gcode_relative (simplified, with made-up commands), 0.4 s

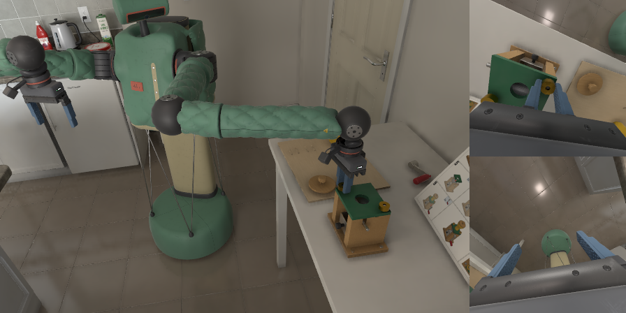R 684 1 361, 0 0 -100, 0 -100 0, 110. L 605 847 159, 0 0 -100, -86 -50 0, 25. Base. Camera 1396 777 824, -77 -25 -58, -25 97 -8

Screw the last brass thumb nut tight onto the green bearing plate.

T1 G91 G1 X0.1 Y-0.3 Z-0.1
T2 G91 G1 X-0.4 Y0.2 Z0.0 A-0.3 B-0.1 C-47.2 S14.1
